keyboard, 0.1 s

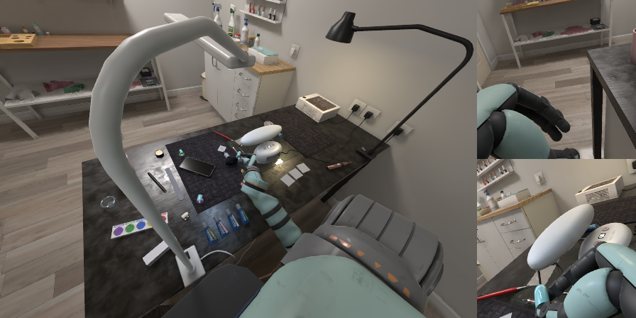R 61 494 466, -62 39 68, 74 0 67, 0, tips 13 29 105, 14 45 106, 6 37 59. L -458 462 -24, 37 82 44, 76 0 -64, 17, tips 13 -24 104, 20 -54 105, 6 -54 106. Base. Head -40 41. Camera 579, 8 74 67, 99 -11 0

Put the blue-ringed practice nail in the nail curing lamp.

R> d23 f1 s3 e2
